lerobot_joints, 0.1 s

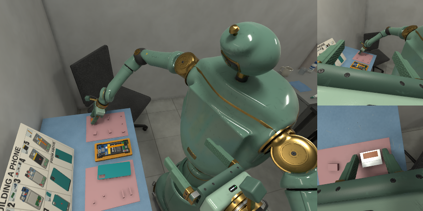R joints 45 73 -81 81 58 -27 -126, 454 -547 24, 50 -11 -86, -22 -98 0, 54. L joints 50 57 -14 128 -66 65 -52, 345 128 547, 3 -100 -10, -99 -2 -10, 110. Torso joints 383. Base. Camera 542 258 898, -41 -58 -70, -86 50 9
{"right_j1.pos": 45.2, "right_j2.pos": 73.1, "right_j3.pos": -81.0, "right_j4.pos": 80.8, "right_j5.pos": 57.9, "right_j6.pos": -27.1, "right_j7.pos": -125.7, "right_grip.pos": 49, "left_j1.pos": 50.3, "left_j2.pos": 56.5, "left_j3.pos": -14.3, "left_j4.pos": 128.2, "left_j5.pos": -65.8, "left_j6.pos": 65.0, "left_j7.pos": -51.8, "left_grip.pos": 100, "t1.pos": 382.6, "forward.pos": 0.0, "left.pos": 0.0, "turn_left.pos": 0.0}

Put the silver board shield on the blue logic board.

{"right_j1.pos": 45.2, "right_j2.pos": 73.1, "right_j3.pos": -81.1, "right_j4.pos": 80.6, "right_j5.pos": 58.2, "right_j6.pos": -26.9, "right_j7.pos": -126.1, "right_grip.pos": 37, "left_j1.pos": 50.3, "left_j2.pos": 56.5, "left_j3.pos": -14.3, "left_j4.pos": 128.2, "left_j5.pos": -65.8, "left_j6.pos": 65.0, "left_j7.pos": -51.8, "left_grip.pos": 100, "t1.pos": 382.6, "forward.pos": 0.0, "left.pos": 0.0, "turn_left.pos": 0.0}
